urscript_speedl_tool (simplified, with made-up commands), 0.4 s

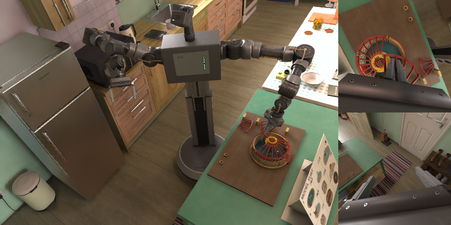R -395 905 1058, 9 64 -76, -94 -20 -28, 110. L 394 1229 1003, -34 93 -11, -32 0 95, 4. Base. Camera 1437, -11 70 71, 99 15 0

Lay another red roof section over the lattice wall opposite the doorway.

right: speedl(in_tool([0.000, 0.000, 0.000, 0.00, 0.00, 0.00]), a=5)
right: rq_move(0)
left: speedl(in_tool([0.043, -0.004, 0.073, -0.25, 0.01, 0.66]), a=5)
left: rq_move(255)
set_base([0.000, 0.000, 0.000])
